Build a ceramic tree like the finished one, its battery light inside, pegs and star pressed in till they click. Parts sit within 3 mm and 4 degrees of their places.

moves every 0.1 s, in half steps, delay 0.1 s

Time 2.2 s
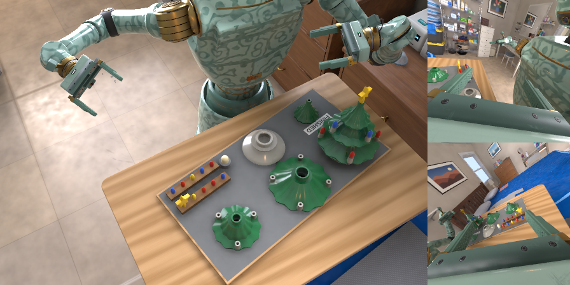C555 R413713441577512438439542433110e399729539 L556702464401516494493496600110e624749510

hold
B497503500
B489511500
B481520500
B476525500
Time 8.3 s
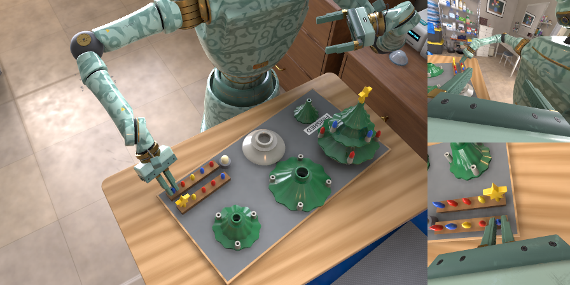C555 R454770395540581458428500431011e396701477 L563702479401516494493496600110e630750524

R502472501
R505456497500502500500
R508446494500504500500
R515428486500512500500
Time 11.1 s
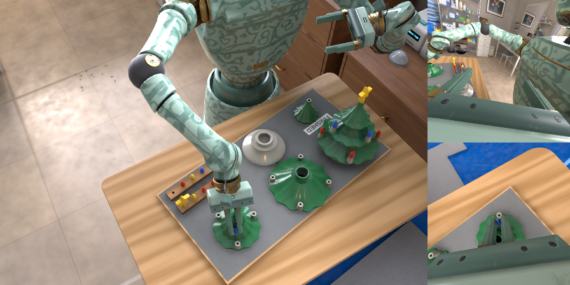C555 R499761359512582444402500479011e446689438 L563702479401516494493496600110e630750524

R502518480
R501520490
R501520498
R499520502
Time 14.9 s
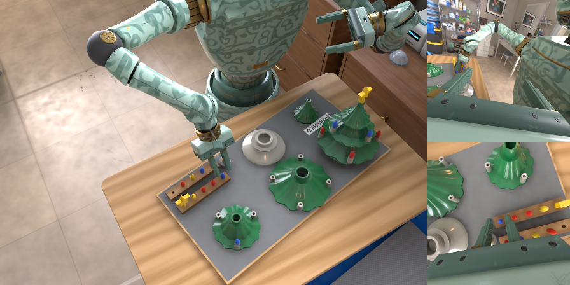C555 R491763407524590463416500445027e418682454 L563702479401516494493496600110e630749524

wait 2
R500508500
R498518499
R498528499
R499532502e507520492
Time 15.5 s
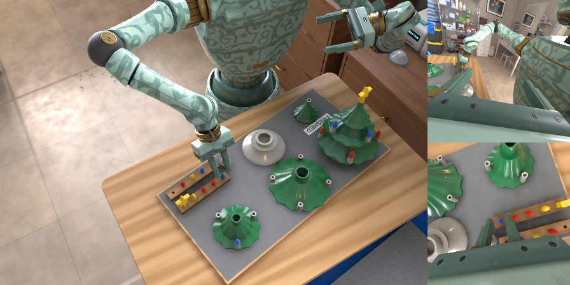C555 R491765407524590463416500446027e418682454 L563702479401516494493496600110e630749524

R499528502e504516493
R499518502e501512496
R500508500
hold
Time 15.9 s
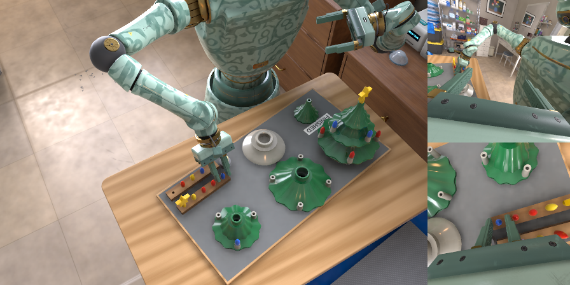C555 R491770407524590463416500446027e419685452 L563702479401516494493496600110e630749525

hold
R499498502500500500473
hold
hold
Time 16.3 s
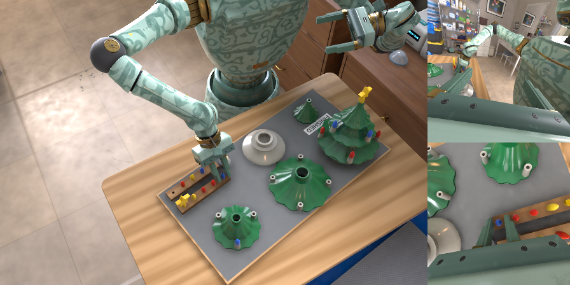C555 R491771407524590463416500446012e419686452 L563702479401516494493496600110e630749525

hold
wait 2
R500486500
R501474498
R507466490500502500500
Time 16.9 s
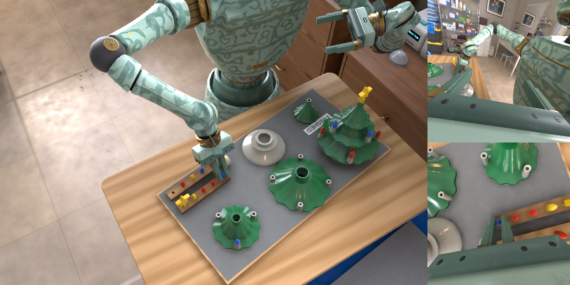C555 R491769406524590463416500446012e419685452 L563702479401516494493496600110e630749525

R517464478500506500500
R535470452500514500500
R548480431500518500500
R557490421500520500500
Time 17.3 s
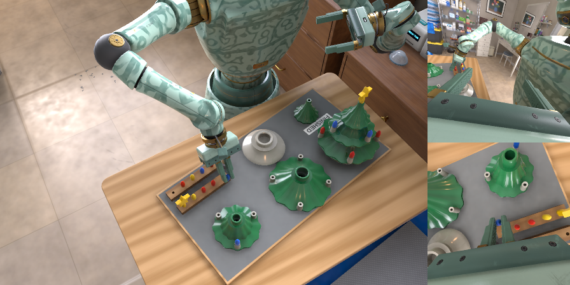C555 R496763399522590462413500452012e424681450 L563702479401516494493496600110e630749524

R555496422498522501500
R548498431498520501500
R540498445498514499500
R526500462498510499500e538516484
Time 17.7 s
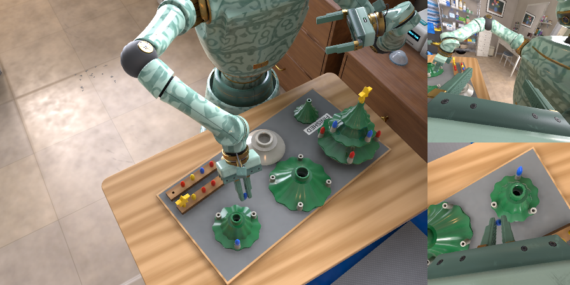C555 R508762384515590459407500464012e442680442 L563702479401516494493496600110e630749524

R516500476498506499500e522516490
R508500488e512506495
R503498497500502500500
hold
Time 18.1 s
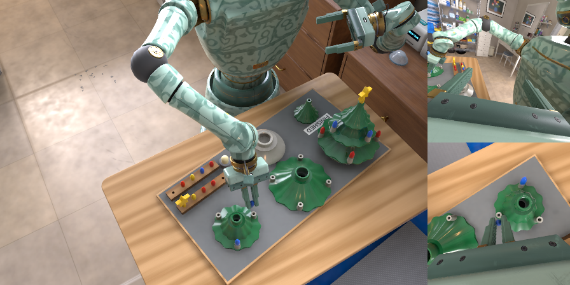C555 R511762379514590458405500468012e448683439 L563702479401516494493496600110e630749524

R498498501500500500500
R498500501
hold
hold
hold
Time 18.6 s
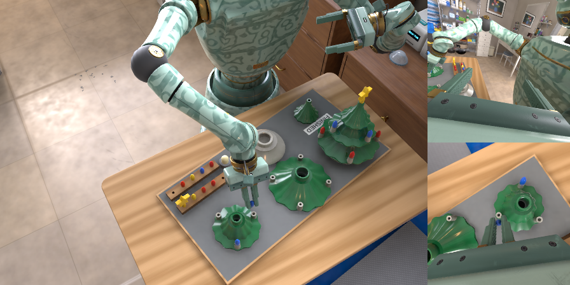C555 R511762379514590458405500468012e448682439 L563702479401516494493496600110e630749524

R503502490
R506506481
R508514481
R504516487
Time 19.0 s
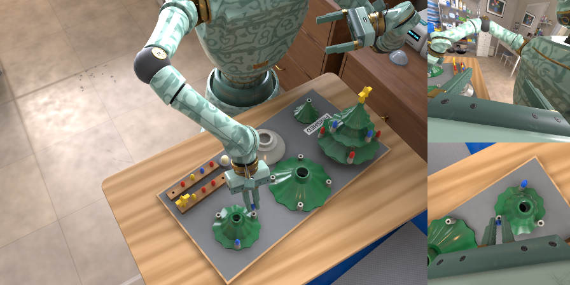C555 R512764377514590459405500468012e450683439 L563702479401516494493496600110e630749524

R502518494
R500518500
R499520502
R499522502
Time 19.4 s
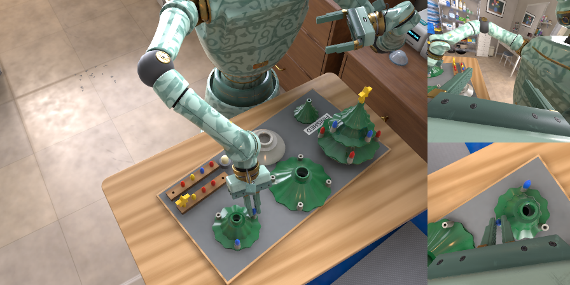C555 R512767376514590458405500468012e451686438 L563702479401516494493496600110e630749524

R499520502
hold
hold
R498506501
R498500501
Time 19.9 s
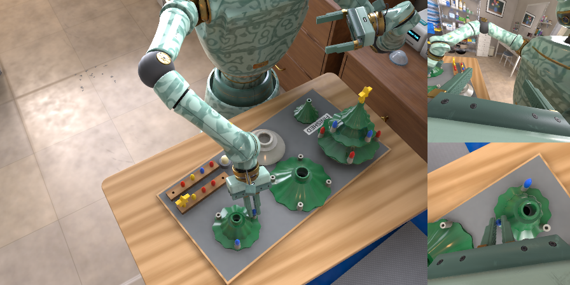C555 R512768376514589458405500468012e452687438 L563702479401516494493496600110e630749525

hold
R499500502500500500512
hold
hold
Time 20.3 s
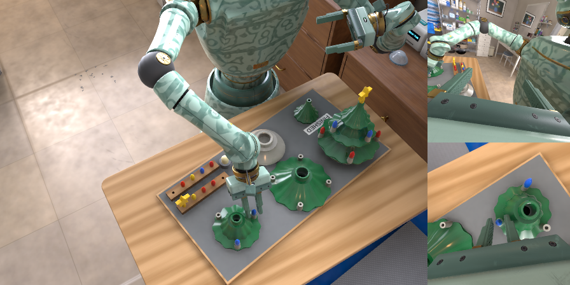C555 R512768376514590458405500468024e452686438 L563702479401516494493496600110e630749524

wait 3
R499482502
R497468503500502500503
R481464515501508498503
R464460537501514498500
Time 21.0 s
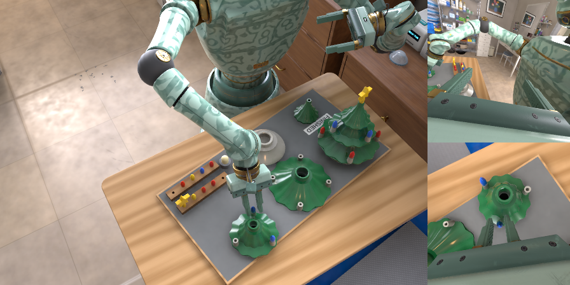C555 R512766376514590458405500468024e451684438 L563702479401516494493496600110e630749525

R442468560500524500500e436470527
R425484576502532501500
R417496581502536501500
R416500583502536499500
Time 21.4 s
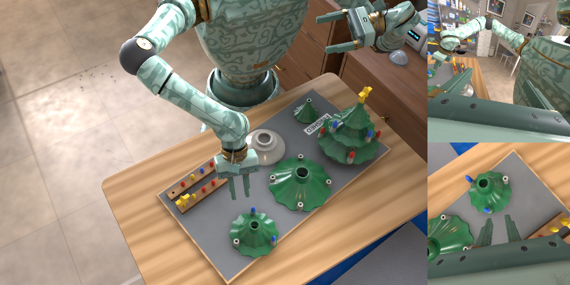C555 R501759387507590457401500484027e439678443 L563702479401516494493496600110e630749525

R418500586502538501500
R419500582502536501500
R431504571502532501500
R443510558504526501500
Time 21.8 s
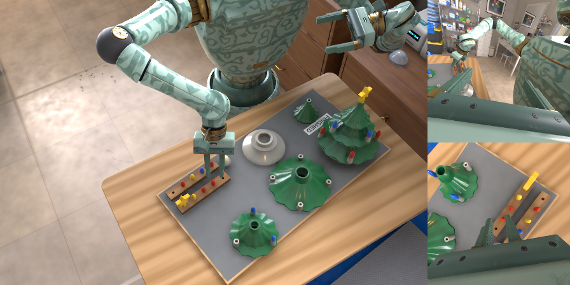C555 R483759404496590457401501510027e425676451 L563702479401516494493496600110e630749525

R464518535502518501500
R483522516502512501500
R494516507501508502500
hold
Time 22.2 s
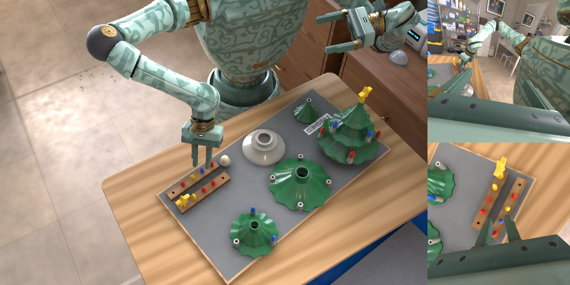C555 R475762412490591459403501525027e419678455 L563702479401516494493496600110e630749525

R499498502500500500500
hold
hold
hold
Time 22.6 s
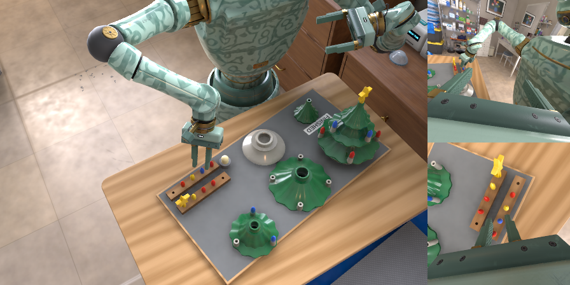C555 R474763412489591459403500526027e419678454 L563702479401516494493496600110e630749525

R500508500
R500518500
R500528500
R500530500
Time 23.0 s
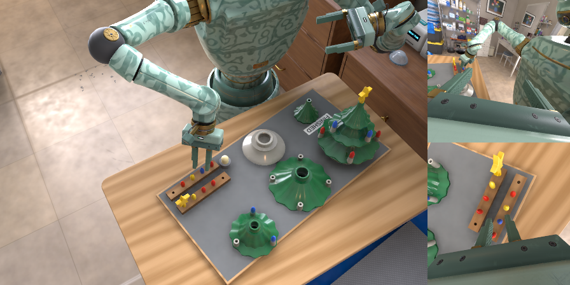C555 R474765412489591459403500526027e420679453 L563702479401516494493496600110e630749525

R499526502
R499518502
R499510502
hold
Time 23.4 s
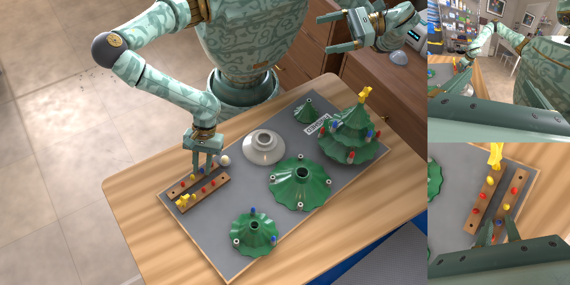C555 R474770412489591459403500526027e421681452 L563702479401516494493496600110e630749525

hold
R500498500500500500473
hold
hold
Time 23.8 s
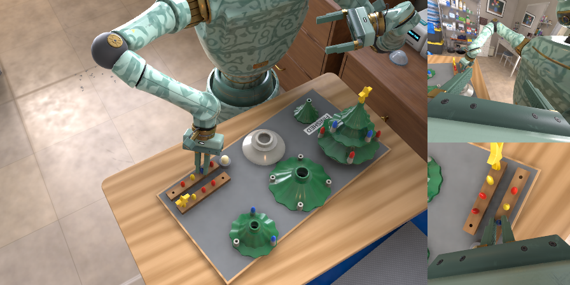C555 R474771412489591459403500526012e422681452 L563702479401516494493496600110e630749525

hold
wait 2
R499486502
R500472500e489496509
R507458492500496500500e495486509
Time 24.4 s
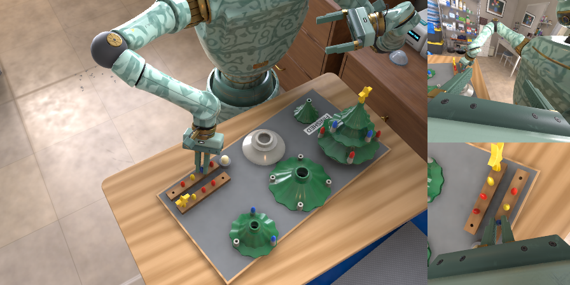C555 R475769412489591459403500526012e421681452 L563702479401516494493496600110e630749525

R515452477500492500500e503478505
R532446455500484500500e518476495
R545446434500478500500
R555460421499474502500
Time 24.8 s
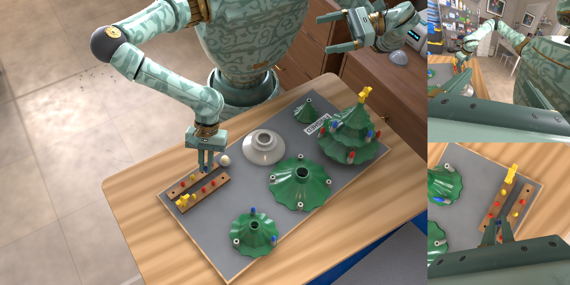C555 R479759405493591459402500518012e422677453 L563702479401516494493496600110e630749525

R560480413498472499500
R560500413498474499500
R556516419498474499500
R548528431498476499500
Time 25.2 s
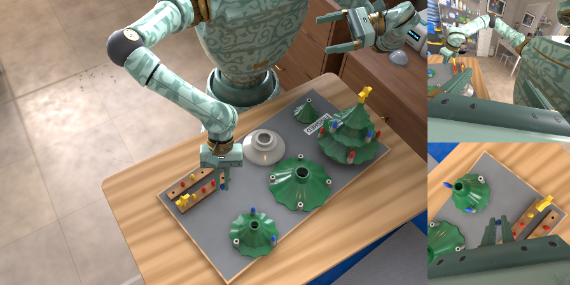C555 R491755389500591458400500501012e434675446 L563702479401516494493496600110e630749525

R536530448498482499500
R523524465498488499500e526528483
R515516477500492500500e514524489
R507510490e508514494
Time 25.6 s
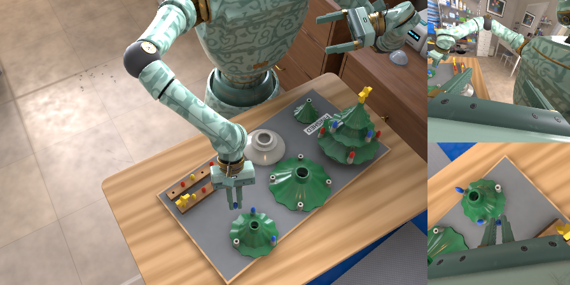C555 R500762377506591458401500486012e443681441 L563702479401516494493496600110e630749525

R503502497500498500500
R499498502
hold
hold
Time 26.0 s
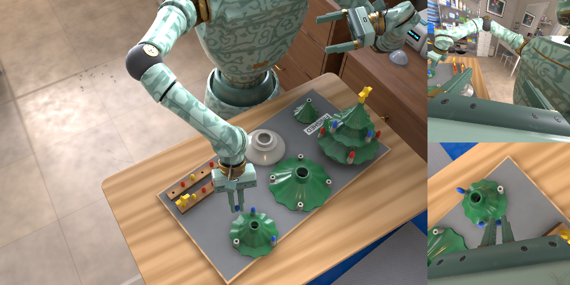C555 R500762376506591459401500485012e445682440 L563702479401516494493496600110e630749524

hold
hold
R500494513
R503490526
R505482547
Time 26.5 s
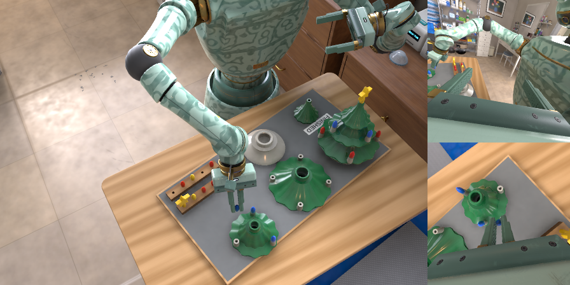C555 R500762377506591459401500485012e444682440 L563702479401516494493496600110e630749524

R508482565
R509488580500500500500
R511498587
R510508578
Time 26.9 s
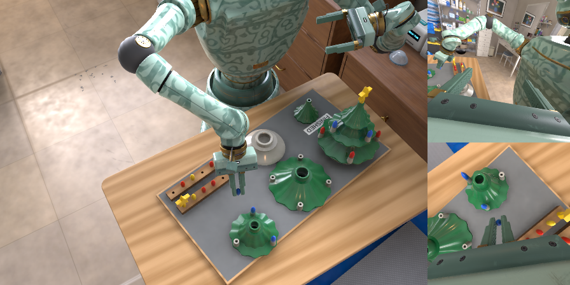C555 R502759390506591458401500485012e440677443 L563702479401516494493496600110e630749524

R506514562
R503516545
R504512528
R502506515
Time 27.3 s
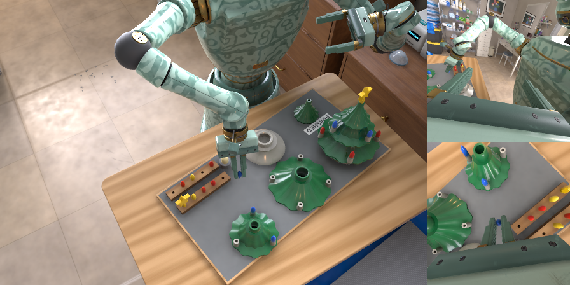C555 R503761403506591458401500485012e439675444 L563702479401516494493496600110e630749524

hold
hold
R500498500
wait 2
R499494489
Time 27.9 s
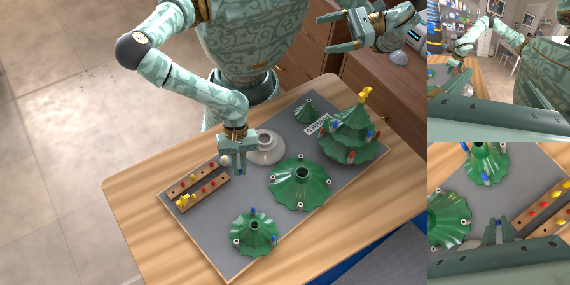C555 R503762405506591459401500485012e439676444 L563702479401516494493496600110e630749524

R497488476
R495482455e494506498
R492482437e499508498
R488490421
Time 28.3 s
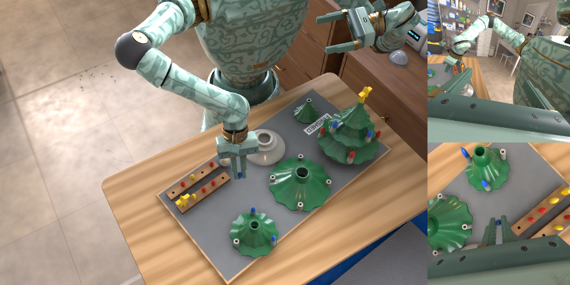C555 R503760399506591459401500485012e439676444 L563702479401516494493496600110e630749524

R488498415
R490508424
R491514439
R494512458
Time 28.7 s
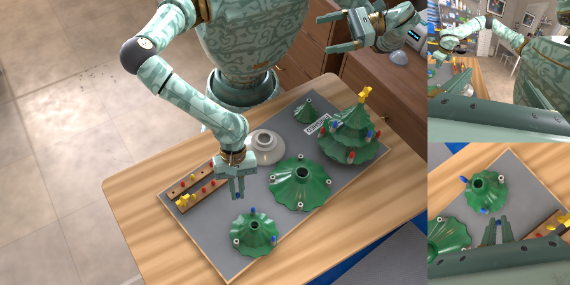C555 R501760383506591459401500485012e442679442 L563702479401516494493496600110e630749524

R495508475
R497504489
hold
hold
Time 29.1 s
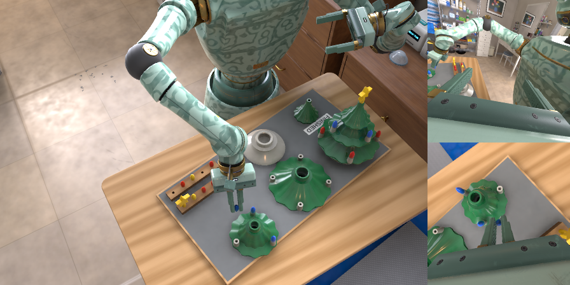C555 R500762376506591459401500485012e444682440 L563702479401516494493496600110e630749524

hold
hold
R503494511
R505488526
R506482548
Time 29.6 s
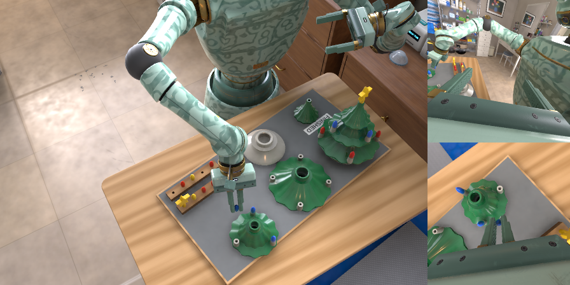C555 R500762377507591458401500485012e444681440 L563702479401516494493496600110e630749524

R507480567
R511488583e477482514
R511498587
R512510579
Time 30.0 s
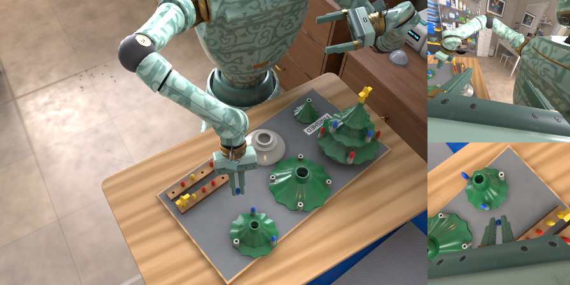C555 R502759390506591458401500485012e440677443 L563702479401516494493496600110e630749525

R508516563
R506514543
R502510528
R502506515
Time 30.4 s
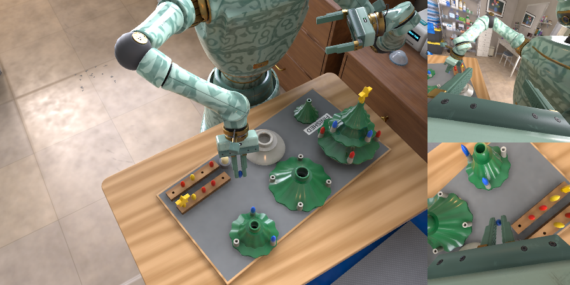C555 R503761403506591458401500485012e439676444 L563702479401516494493496600110e630749525

hold
hold
hold
hold
R497494489
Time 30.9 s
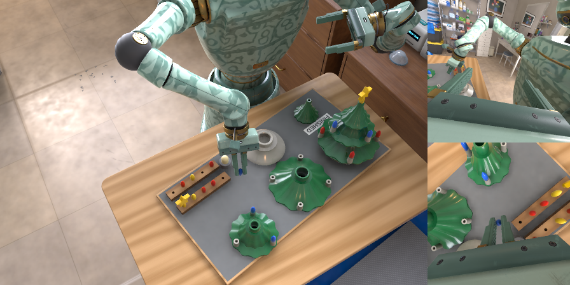C555 R504762405506591459401500485012e439676444 L563702479401516494493496600110e630749525

R495488475
R493482454
R492482435
R489488419
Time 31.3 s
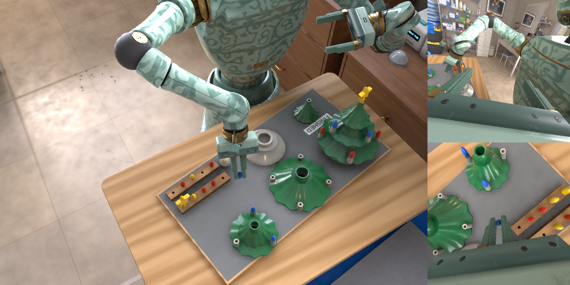C555 R503760400506591459401500485012e439675444 L563702479401516494493496600110e630749525

R486498414
R490508424
R493514439
R494512458e512526489
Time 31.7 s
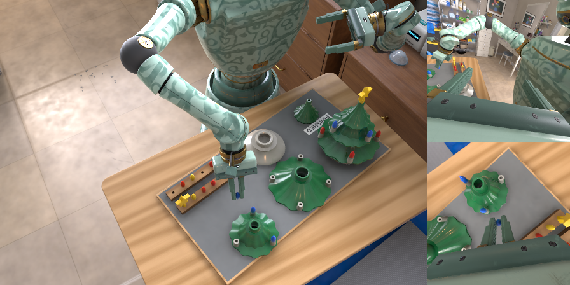C555 R501760383506591459401500485012e443678442 L563702479401516494493496600110e630749525

R495508475
R497504489
hold
hold
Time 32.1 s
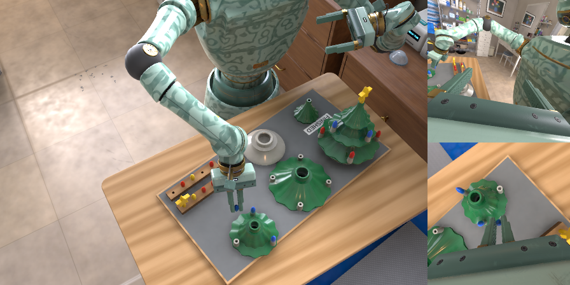C555 R500762376507591459401500485012e444682440 L563702479401516494493496600110e630749525

hold
hold
R500494513
R503488526
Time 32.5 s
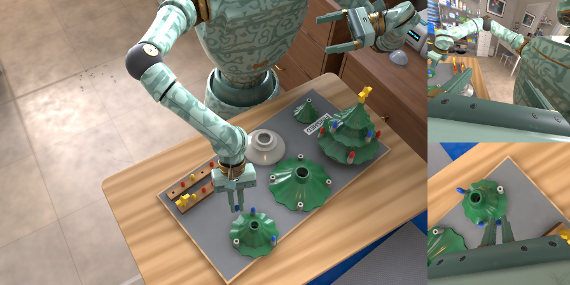C555 R500762376506591459401500485012e444682440 L563702479401516494493496600110e630749525

R505482547
R508482565
R509488580
R509500586
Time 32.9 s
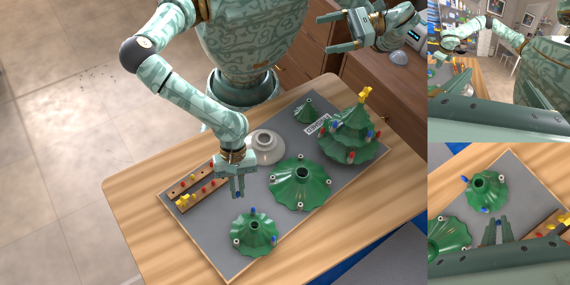C555 R501759387506591458401500485012e441678442 L563702479401516494493496600110e630749525

R508510578
R506516562
R504516543
R502510528
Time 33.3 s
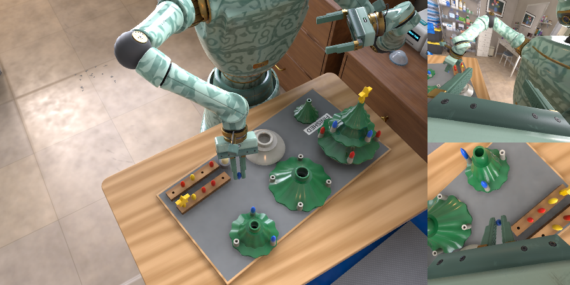C555 R503761402506591458401500485012e439675444 L563702479401516494493496600110e630749525

R502504515
hold
hold
hold
hold
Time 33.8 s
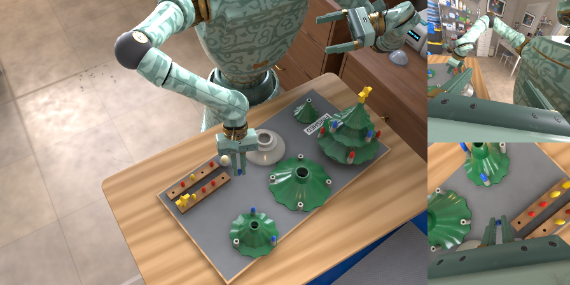C555 R503762405506591459401500485012e439675444 L563702479401516494493496600110e630749525

R499494489
R497490476
R495484455
R492482437e501508496
